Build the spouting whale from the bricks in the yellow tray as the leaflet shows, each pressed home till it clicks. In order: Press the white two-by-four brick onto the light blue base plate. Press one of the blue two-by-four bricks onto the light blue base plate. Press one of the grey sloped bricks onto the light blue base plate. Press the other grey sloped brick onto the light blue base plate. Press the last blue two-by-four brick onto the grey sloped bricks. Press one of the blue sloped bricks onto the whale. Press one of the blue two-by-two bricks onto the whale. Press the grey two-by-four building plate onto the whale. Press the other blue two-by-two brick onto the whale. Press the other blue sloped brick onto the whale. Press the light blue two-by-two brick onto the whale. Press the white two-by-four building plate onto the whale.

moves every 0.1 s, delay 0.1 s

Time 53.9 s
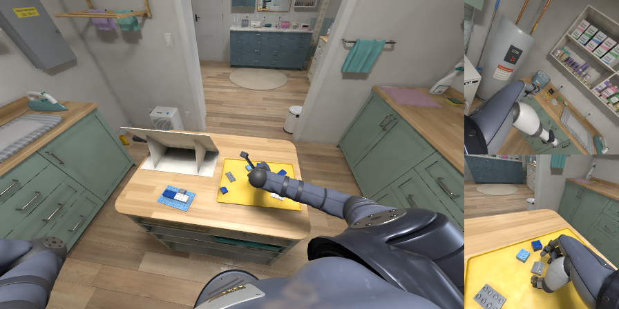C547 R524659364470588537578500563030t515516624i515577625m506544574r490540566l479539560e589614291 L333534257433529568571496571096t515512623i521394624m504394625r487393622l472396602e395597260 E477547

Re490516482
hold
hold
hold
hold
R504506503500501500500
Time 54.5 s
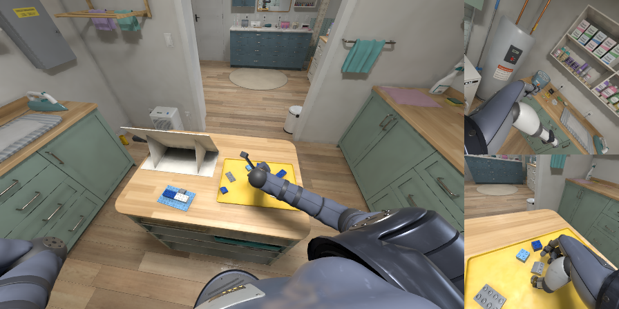C547 R524659364470588537578500563030t515516624i515577625m506544574r490540566l479539560e587618286 L333534257433529568571496571096t515512623i521394624m504394625r487393622l472396602e395597260 E477547

R506513505
R505517504500501500500
R504516503
R502514501
R500512500
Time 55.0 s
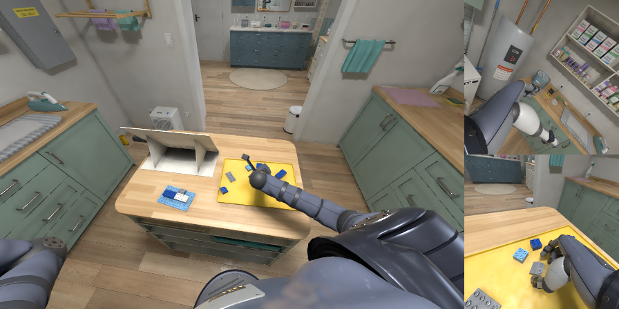C547 R526666366470588538579500562030t515516624i515577625m506544574r490540566l479539560e586619285 L333534257433529568571496571096t515512623i521394624m504394625r487393622l472396602e395597260 E477547

R500510500
R500507500
R500504500
hold
hold
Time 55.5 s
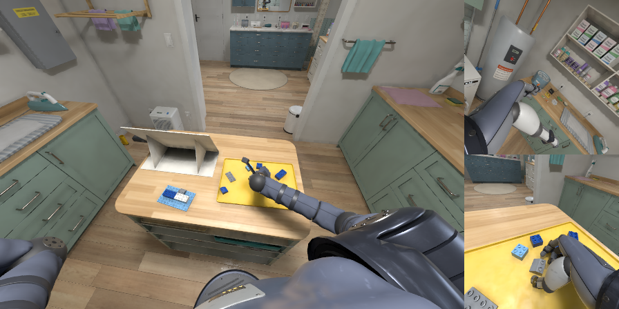C547 R526670366470588538579500562030t515516624i515577625m506544574r490540566l479539560e585620284 L333534257433529568571496571096t515512623i521394624m504394625r487393622l472396602e395597260 E477547

R500500499
Rt501504500i500497500
Ri500496500
Rt500505500
Rt500504500i500496500
Ri500496500
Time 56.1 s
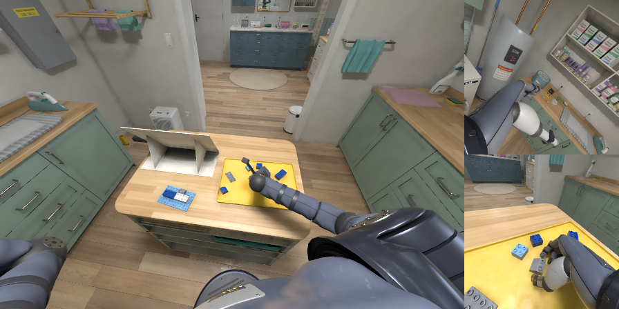C547 R526670366470588538579500562022t515521624i515573625m506544574r490540566l479539560e585620284 L333534257433529568571496571096t515512623i521394624m504394625r487393622l472396602e395597260 E477547

Rt500503500
Rt500503500i500496500
Rt500504500i500496500
hold
Rt500504500i500496500
Rt500503499i500497499
Rt501509498i501491498m500500498r500501498l500500498
Rt501514496i502486496m500500497r500500497
Rt501514496m500500497l501500497
R500498500t501515496i502486496m500500497r500500497
R500491500t501514497m500500497r500500497l501501497
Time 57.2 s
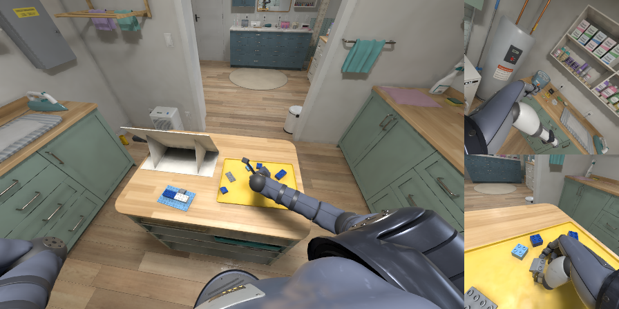C547 R526670366470588538579500562015t515526624i516568625m506544571r490540563l479539557e585620284 L333534257433529568571496571096t515512623i521394624m504394625r487393622l472396602e395597260 E477547

R498482499500499500500m500500497r500500497
R492477497500495500500m500500497r500500497l500500498e507493507
R485476495500490500500m500500497r500500497l500500498
R479479493500486500500
R475482491500483500500m500500497r499501498l500501498
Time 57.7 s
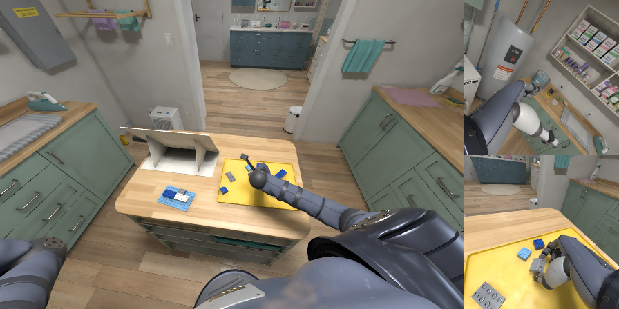C547 R522660364467588535572500569015t515526624i516568625m506544566r491540559l479539554e588617287 L333534257433529568571496571096t515512623i521394624m504394625r487393622l472396602e395597260 E477547

R474486490500482500500
R473489490500482500500
R473491490500481500500m500501498r500501499l500501499e503493509
R473492490500481500500e502493510
R473493491500482500500e500494509
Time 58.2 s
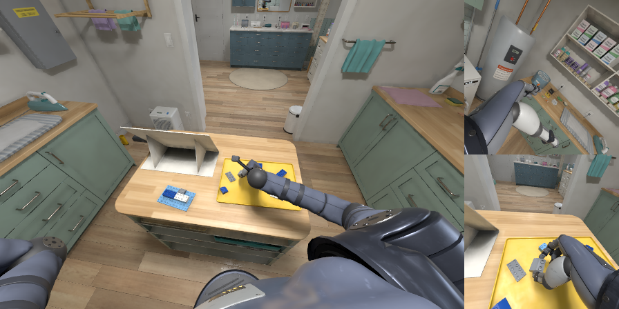C547 R507653358458588521545500589015t515526624i516568625m506545563r490541557l478541552e589614291 L333534257433529568571496571096t515512623i521394624m504394625r487393622l472396602e395597260 E477547

R473494491500482501500r500501499l500501499
R472495491500482501500
R472496490500482500500
R472496490500482500500
R473497490500481500500
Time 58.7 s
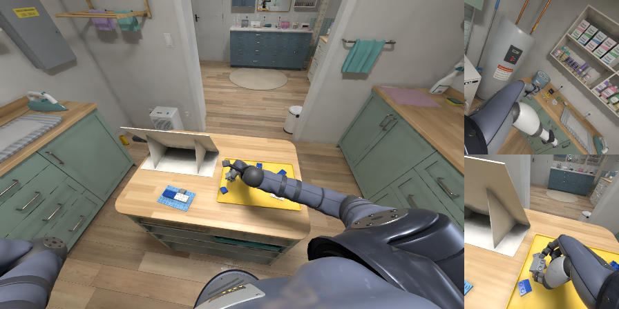C547 R491651352453588506512500599015t515526624i516568625m506545562r490542556l478542551e587612296 L333534257433529568571496571096t515512623i521394624m504394625r487393622l472396602e395597260 E477547

R473497491500481500500
R472497491500482500500
R472498491499482501500e490494516
R472499491499482501500e489493517
R472500491500482500500e487494516
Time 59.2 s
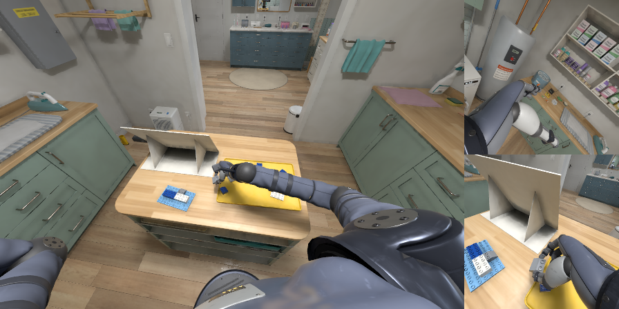C547 R476649347453588489478500597015t515526624i516568625m506545562r490542556l478542551e581610304 L333534257433529568571496571096t515512623i521394624m504394625r487393622l472396602e395597260 E477547

R472500490500482500500
R472500490500482500500
R472501491500482500500
R472501491500482501500
R472502490500482501500
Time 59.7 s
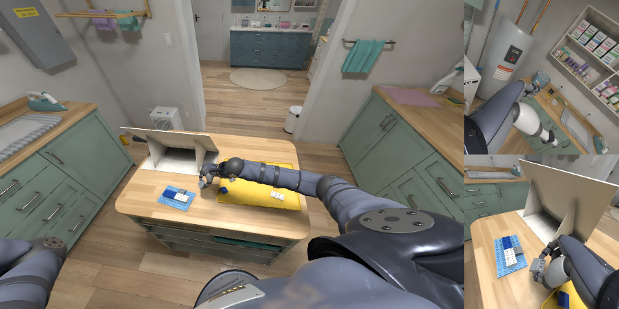C547 R461650341460588474446500584015t515526624i516568625m506545562r490542556l478542551e571607312 L333534257433529568571496571096t515512623i521394624m504394625r487393622l472396602e395597260 E477547

R471503490500482500500
R471504490500482500500
R471505490500482500500
R471506490500482500500
R471508490500482500500
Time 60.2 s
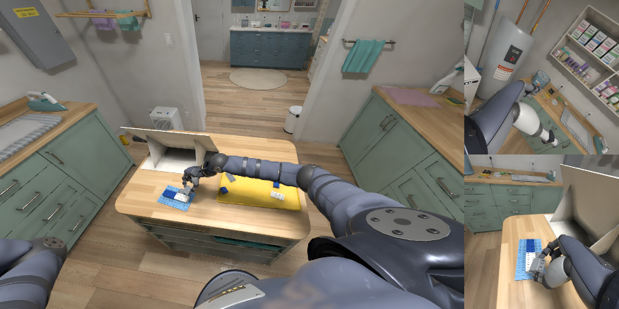C547 R446652334471588462421500561015t515526624i516568625m506545562r490542556l478542551e555604319 L333534257433529568571496571096t515512623i521394624m504394625r487393622l472396602e395597260 E477547

R472510490500482500500
R475513491501484500500
R478515492501486500500
R483518494500489501500
R489520496500493501500t502514496r500501500
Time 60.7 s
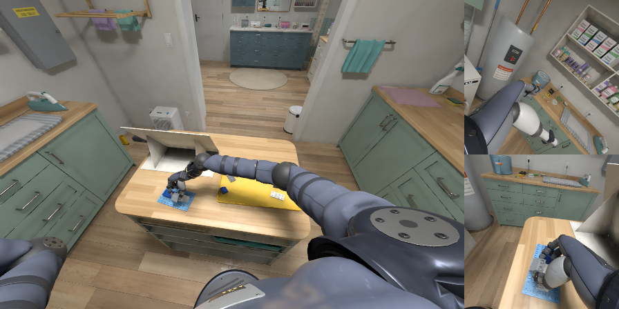C547 R432659329483588455406500535015t515526624i516568625m506545562r490542556l478542551e536604318 L333534257433530568571496571096t515512623i521394624m504394625r487393622l472396602e395597260 E477547

R495519498
R499514499501499500500
R501508500
hold
hold
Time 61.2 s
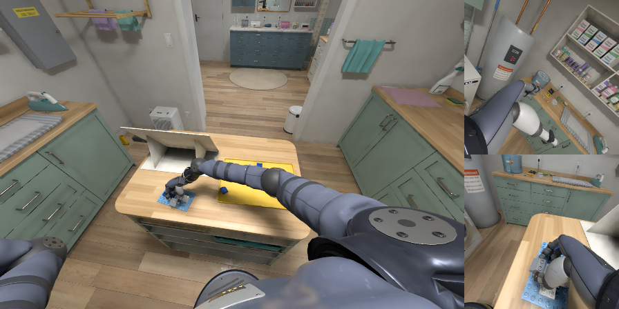C547 R430667329485588455405500530015t516526624i516568625m506545562r490543556l478542551e532607315 L333534257433529568571496571096t515512623i521394624m504394625r487393622l472396602e395597260 E477547

R500500500
hold
R501502502
R502503503
R501503502
R500503501
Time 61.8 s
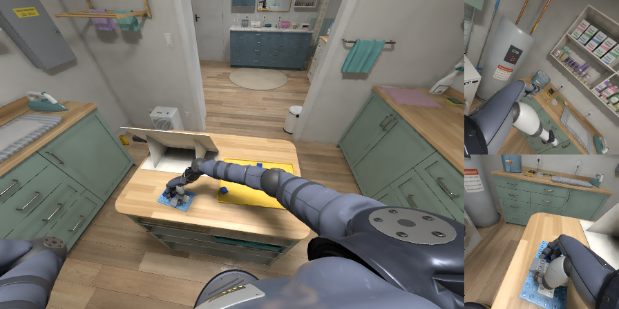C547 R431668330485588455405500530015t516526624i516568625m506545562r490543556l478542551e532607315 L333534257433529568571496571096t515512623i521394624m504394625r487393622l472396602e395597260 E477547

R500503500
R500503500
R500503499
R501503499
R501504500
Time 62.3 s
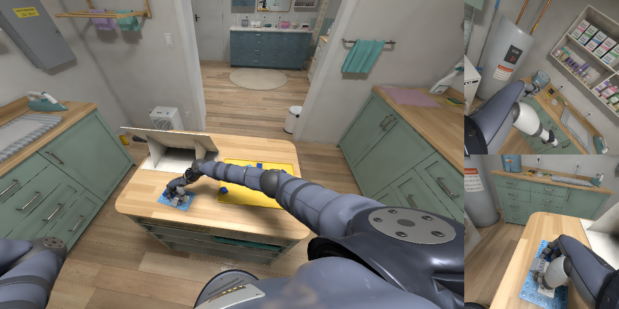C547 R431669330485588455405500530015t516527624i516568625m506545562r490543556l478542551e531607314 L333534257433529568571496571096t515512623i521394624m504394625r487393622l472396602e395597260 E477547

R501506500
R501508499
R501510499
R501512498
R502513498e498501499
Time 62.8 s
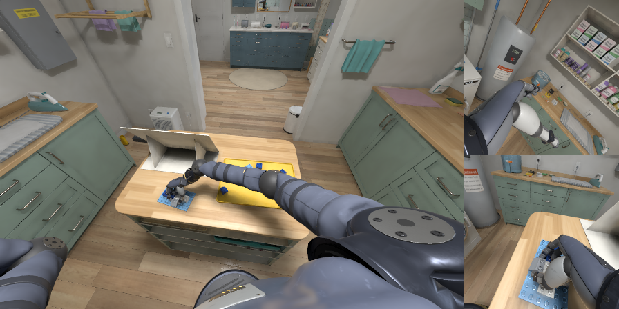C547 R430670330484588455405499531015t518526624i516567624m506545562r490543556l478542551e530608314 L333534257433529568571496571096t515512623i521394624m504394625r487393622l472396602e394597260 E477547

R502511498
hold
Rt498514497i501487497
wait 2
R502506499
R501504499
R501502499
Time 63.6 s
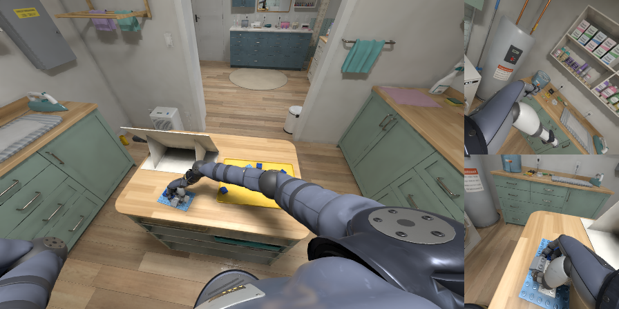C547 R430671330485588455405499531015t518526624i516568625m506545562r490543556l478542551e530607314 L333534257433529568571496571096t515512623i521394624m504394625r487393622l472396602e395597260 E477547

R501500500
R501496500
R501491500
R500490500
R500493501
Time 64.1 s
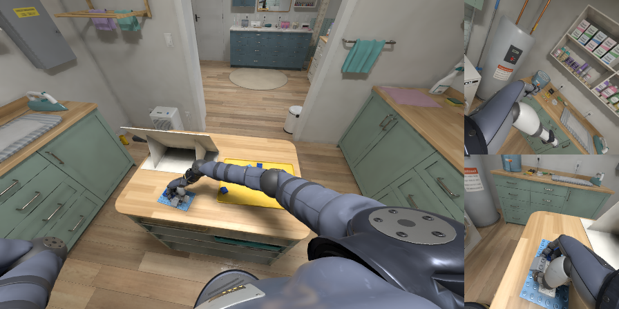C547 R431668329485588455405500530015t516526624i515568625m506545562r490543556l478542551e532606315 L333534257433529568571496571096t515512623i521394624m504394625r487393622l472396602e395597260 E477547

R500496500
hold
hold
hold
R501506500
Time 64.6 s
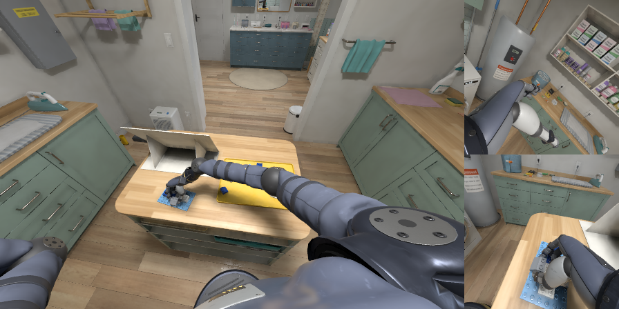C547 R431667329485588455405500530015t516526624i515568625m506545562r490543556l478542551e532606316 L333534257433529568571496571096t515512623i521394624m504394625r487393622l472396602e395597260 E477547

R501511500
R500510500
R499505500
R500503500t499514496i502485496
R500504500
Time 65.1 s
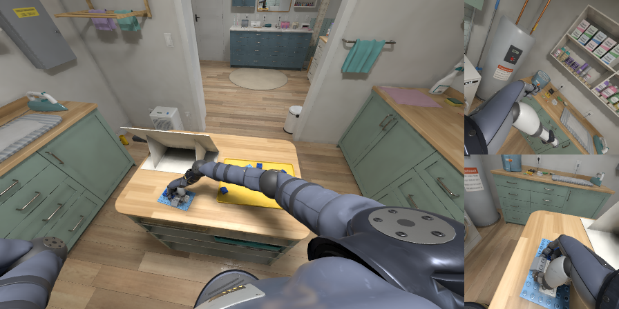C547 R431671330485588455405500530015t516526624i515567625m506545562r490543556l478542551e531607314 L333534257433529568571496571096t515512623i521394624m504394625r487393622l472396602e395597260 E477547

R500505500
R501507499
R501509499
R501511499
R502513499
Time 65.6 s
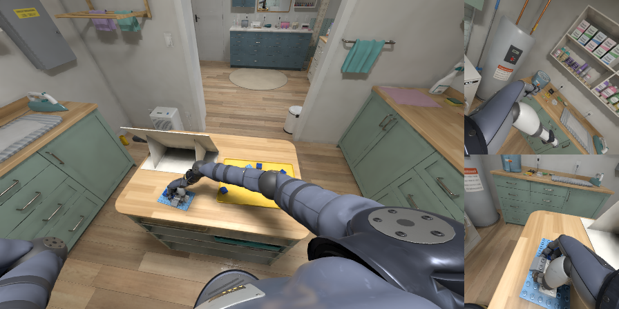C547 R430672330484588455405499531016t516525624i516566625m506545562r490543556l478542551e529608314 L333534257433529568571496571096t515512623i521394624m504394625r487393622l472396602e394597260 E477547

R502515498t500515497i501487497
hold
hold
hold
R502516498t500523493i502480493m500500501
Rt501527491i503476491
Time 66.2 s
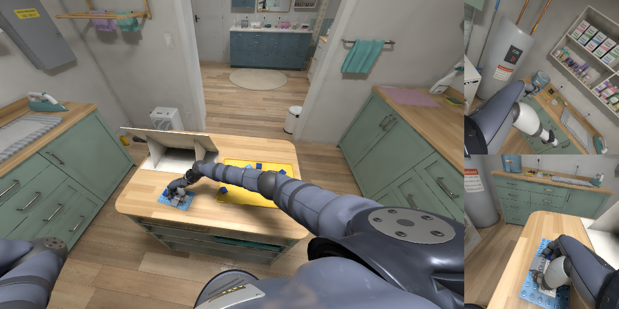C547 R430672331484588454405499530016t517525624i516566625m506545562r490543556l478542551e528608314 L333534257433529568571496571096t515512623i521394624m504394625r487393622l472396602e394598261 E477547

R502518497t501528491
R502519497
R503520497
R502522497
R502524497
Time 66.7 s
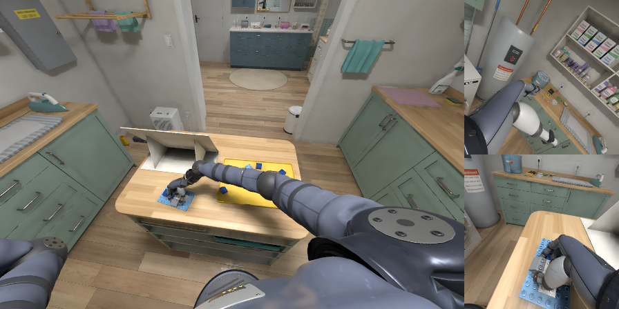C547 R429672331484588454405498530015t518525624i516565624m506545563r490543556l478542551e527608314 L333534257433529568571496571096t515512623i521394624m504394625r487393622l472396602e394598261 E477547

R503525496
hold
hold
R502519497t500514497i501488497
R502513497t500501500i500500501
R502508498t500498500i500501500
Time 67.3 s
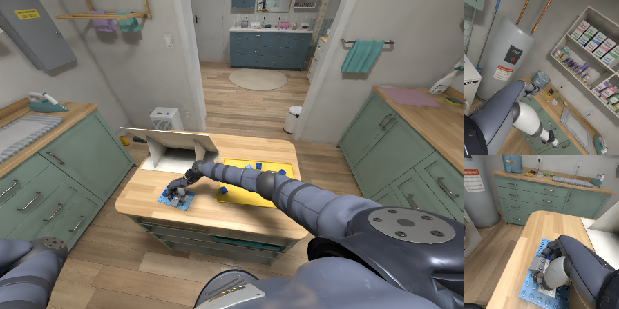C547 R430672331485588454405499530016t518525624i517566625m506545563r490543556l478542551e528608314 L333534257433529568571496571096t515512623i521394624m504394625r487393622l472396602e394597261 E477547

R502503498t500497500i500503500
R501501498t500496500i500504500
R501500498t499493500i499507500m500499503r500499502l500499501
R501494498t498493501i498510501m500499506r500498504l501497503
R502489499t498496501i498510501m500498507r500499503l500499504
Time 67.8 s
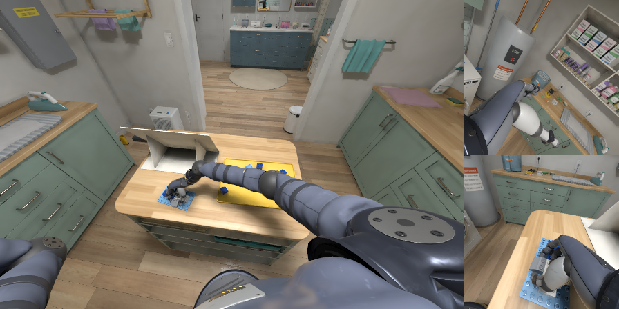C547 R431671329485588455405500530026t517518624i516573625m506544566r490542558l478541552e531608314 L333534257433529568571496571096t515512623i521394624m504394625r487393622l472396602e395597260 E477547

R504485500i499505500m500499507r500499507l500499503e511493509
R508485499t499500500i500501500m500500505l500501504
R512487500i500499500l501499504
R515491499m500501502r500500502l501499504
R514496498m500500501
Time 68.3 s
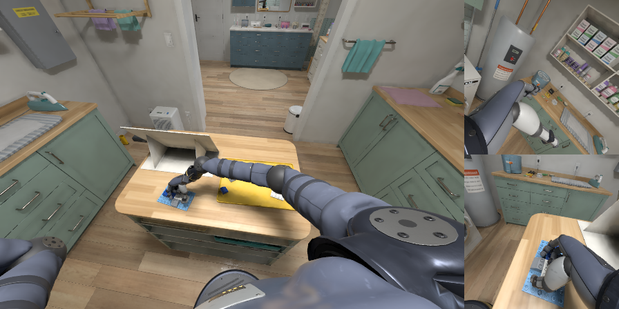C547 R436664329485588455405500531030t516516624i515578626m506544573r490541565l479539558e539605318 L333534257433529568571496571096t515512623i521394624m504394625r487393622l472396602e395597260 E477547

R510501498r500500501
R505505499
R502507500
R501510500
R500512500
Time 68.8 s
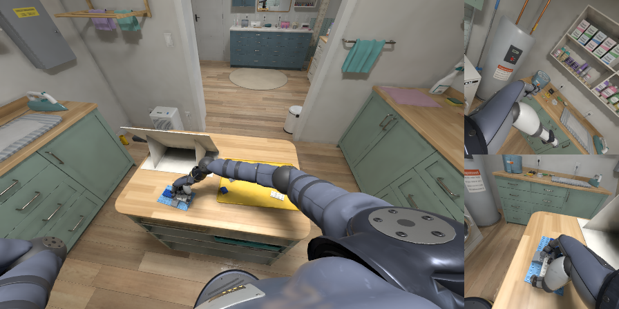C547 R439666329485588455405500531029t516516624i515578626m506544574r490541566l479539559e541606317 L333534257433529568571496571096t515512623i521394624m504394625r487393622l472396602e395597260 E477547

R500513499
R502517497i499501500
R502516497
Ri498503500
Ri498504501
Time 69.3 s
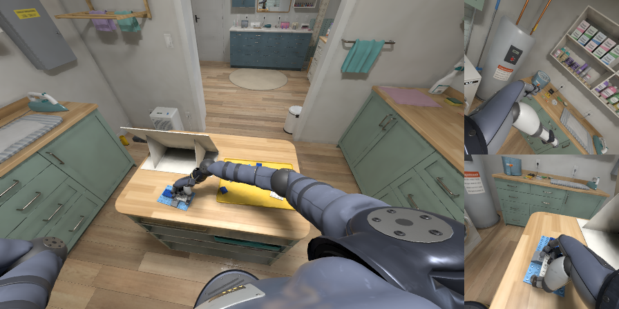C547 R437668330482588456405496531028t516516624i516574624m506544574r490541566l479539559e540608316 L333534257433529568571496571096t515512623i521394624m504394625r487393622l472396602e394597261 E477547

Ri497505501
R503510498
R503504498i497506501
R502498499i497506501
R500493500
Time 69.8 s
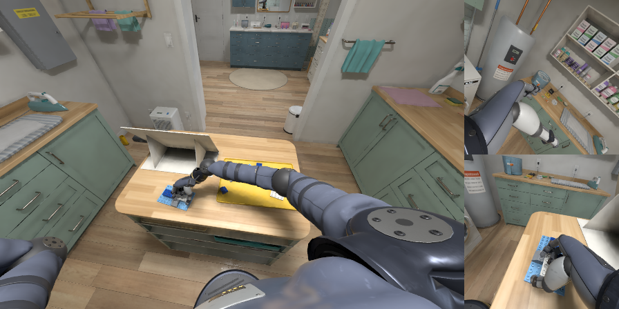C547 R439667329484588455405498531030t515516624i514578625m506544574r490541566l479539559e541607316 L333534257433529568571496571096t515512623i521394624m504394625r487393622l472396602e395597260 E477547

R499488501
R500486500i500499500
R501491500i501497500
Ri502497500
hold
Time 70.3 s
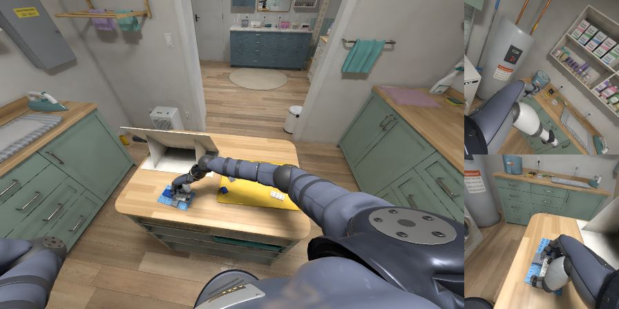C547 R439662329485588455405500530030t515516624i514579626m506543574r490541566l479539559e542605318 L333534257433529568571496571096t515512623i521394624m504394625r487393622l472396602e394597260 E477547

hold
R505490501500501500500
R512481503500502500500e517490508
R524479507500503500500
R535482510500504500500
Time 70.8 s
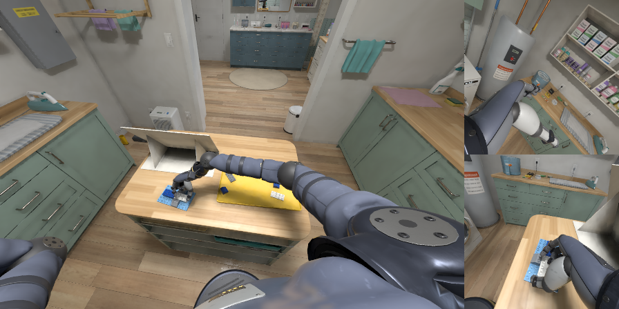C547 R444656331484588455406500533030t515516624i515578626m506543574r490541566l479539559e550602320 L333535257433529568571496571096t515512623i521394624m504394625r487393622l472396602e395597260 E477547

R543485512500505500500
R548488513499505500500
R550492514499506500500
R551494515499506500500
R551495515499506500500e543487491
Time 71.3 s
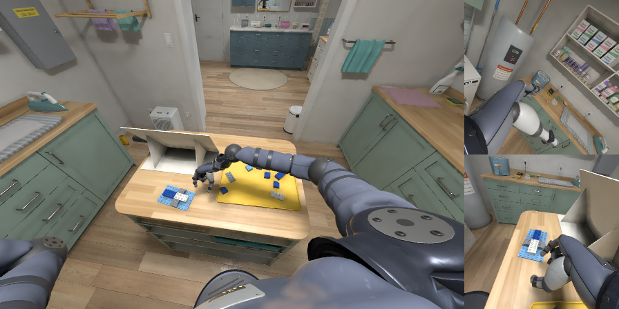C547 R469650338479588457410500543030t515516624i515578626m506543574r490541566l479539559e574598318 L333534257433529568571496571096t515512623i521394624m504394625r487393622l472396602e395597260 E477547

R551496515500506500500e541484490
R551498515500506500500
R551499515500506500500
R551500515499506500500
R551501515499506500500
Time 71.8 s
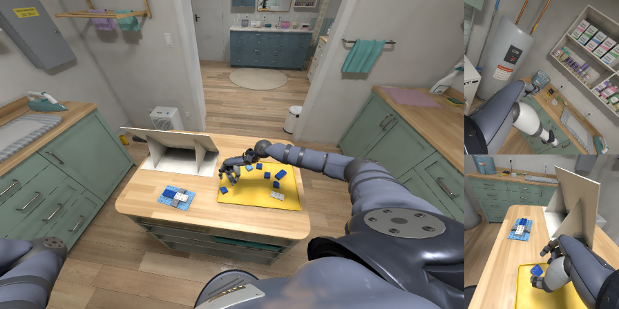C547 R497649347474588460416500554030t515516624i515578626m506543574r490541566l479539559e595590311 L333534257433529568571496571096t515512623i521394624m504394625r487393622l472396602e395597260 E477547

R551502515500506500500
R551502515500506500500
R551503515500506500500
R551504515500506499500e519484488
R551505515499506499500
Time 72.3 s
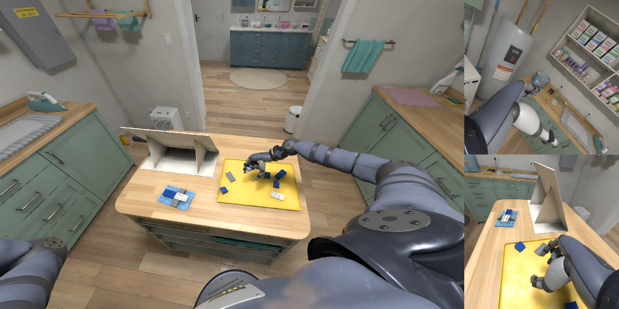C547 R524650355470588463422500563030t515516624i515578626m506543574r490541566l479539559e607582303 L333534257433529568571496571096t515512623i521394624m504394625r487393622l472396602e395597260 E477547

R551504515500506500500
R551506514500506500500
R550507514500506500500
R546508513500506500500
R542509512499505500500
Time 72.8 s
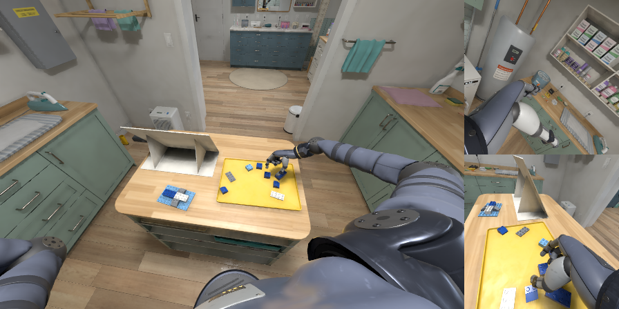C547 R551653363465588467430499572030t515516624i515578626m506543574r490541566l479539559e613578298 L333534257433529568571496571096t515512623i521394624m504394625r487393622l472396602e394597260 E477547

R535510510499504500500
R528510509500504500500
R520510506
R512509503500501499500
R506507501500501499500
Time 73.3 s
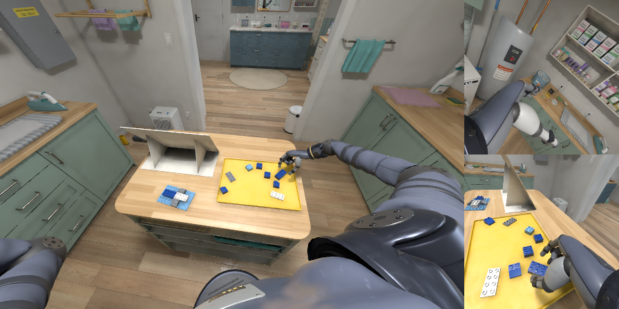C547 R565658368464588468434500575030t515516624i515578626m506543574r490541566l479539559e612581297 L333534257433529568571496571096t515512623i521394624m504394625r487393622l472396602e394597260 E477547

hold
hold
hold
R496506503
R493512506e490510508
R493516506e488512509
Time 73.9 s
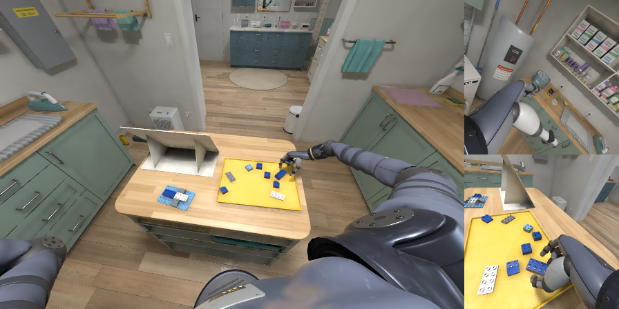C547 R564661369464588469435500576030t515516624i515578626m506543574r490541566l479539559e610584299 L333534257433529568571496571096t515512623i521394624m504394625r487393622l472396602e394597260 E477547

R496516505
R498515502
R500512500
R500509500
R500507500
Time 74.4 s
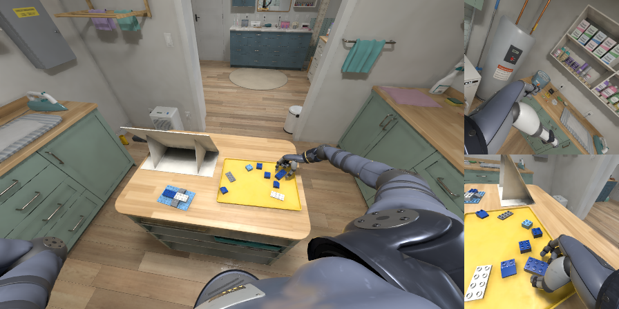C547 R563669370464588469435500576030t515516624i515578626m506543574r490541566l479539559e605589300 L333534257433529568571496571096t515512623i521394624m504394625r487393622l472396602e395597260 E477547

R500504500
hold
R500500500
hold
Rt500504500i500495499
Ri500494499
Rt500504500
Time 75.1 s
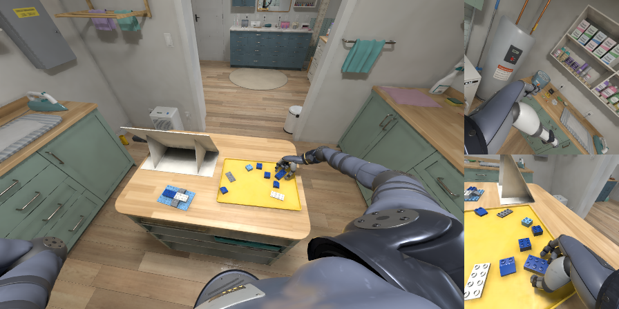C547 R563670370464588469435500576027t515518624i515575625m506543574r490541566l479539559e605590301 L333534257433529568571496571096t515512623i521394624m504394625r487393622l472396602e395597260 E477547

Rt500504500i500496500
Ri500497500
Rt500504500i500497500
Rt499504500i499496500
Rt499504500
Rt500504500i500497500
Rt500502500
Rt501508498i502492498m500500498r500500498l500500499
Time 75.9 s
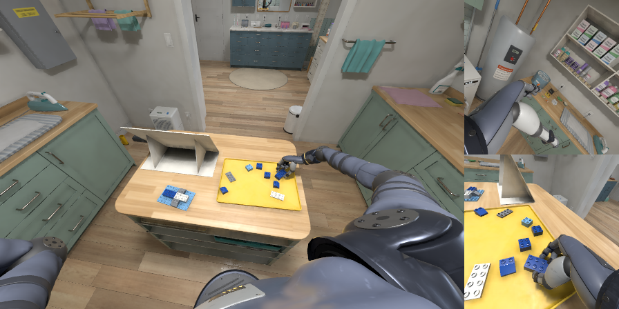C547 R563670370464588469435500576016t515525625i515569625m506543574r490541566l479539559e605590301 L333534257433529568571496571096t515512623i521394624m504394625r487393622l472396602e395597260 E477547

Rt501513496i502486496m500500497r500500497l500500497
R500498500t501515496i502485496m500500497l501500497
R499491500t501515496m500500497r500500497
R497482499m500500497r500500497l501501498
R489476496500502500500m500500497l500500498
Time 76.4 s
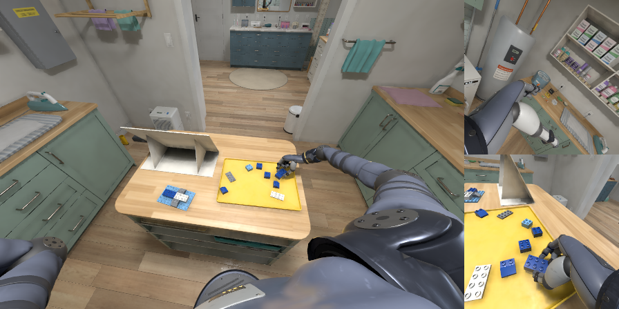C547 R562666370464588469435500576014t515526624i516568625m506543569r491541562l479539556e607588300 L333534257433529568571496571096t515512623i521394624m504394625r487393622l472396602e395597260 E477547

R478474493500505500500m500500497r500500497l500500498
R466475489500508500500i502485496m500500497l500500498
R457478487500510500500m500500497r499500497l500501498
R453483486500511500500
R452486487500511501500m500501498r500501498l500501498
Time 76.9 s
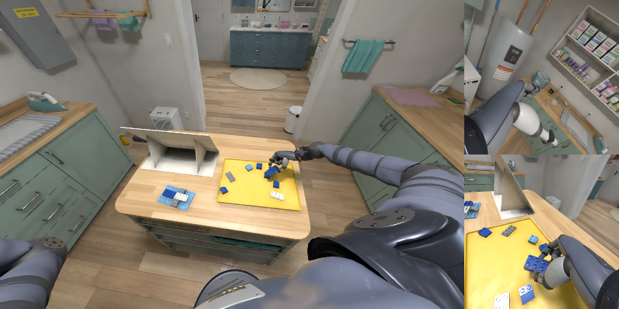C547 R544654365460588475447501585014t515526624i516567625m506543565r490540558l479540553e614577297 L333534257433529568571496571096t515512623i521394624m504394625r487393622l472396602e395597260 E477547

R457489488500510501500e499488508
R464491489500509501500
R468492490499508501500t502515496m500501499r499501499l500501499
R466494490499508500500
R465495490500508500500e492521501
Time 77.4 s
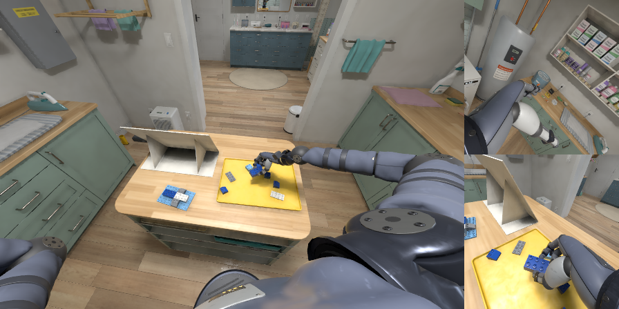C547 R523649359456588481461501592015t515526624i516567625m506545563r490542556l478541551e612575301 L333534257433529568571496571096t515512623i521394624m504394625r487393622l472396602e394597260 E477547

R464495490500509500500i501486496r500501499e490529498
R459496488500510500500e484534500
R453495487500511500500
R450496486500512500500
R449497486501513500500
